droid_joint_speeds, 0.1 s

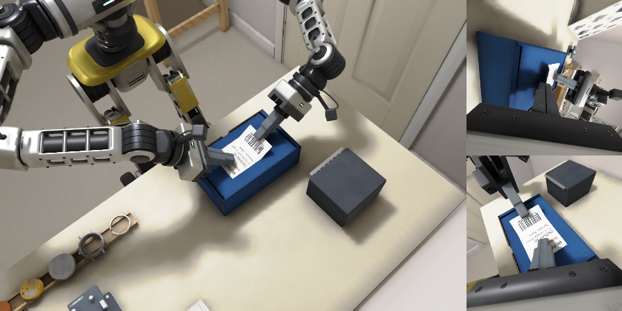R joints 94 40 -101 99 -78 33 -14, 520 -27 950, 31 68 -66, 91 -41 1, 0. L joints 69 38 -67 76 -55 66 -158, 524 66 955, -3 -87 -50, -2 -50 87, 0. Torso joints 366. Camera 887 -253 1682, -43 28 -86, 63 77 -6

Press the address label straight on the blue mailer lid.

[0.00, 0.00, 0.00, 0.00, 0.00, 0.00, 0.00, 1.00, 0.00, -0.01, 0.00, -0.01, 0.01, 0.01, 0.01, 1.00, -0.001]
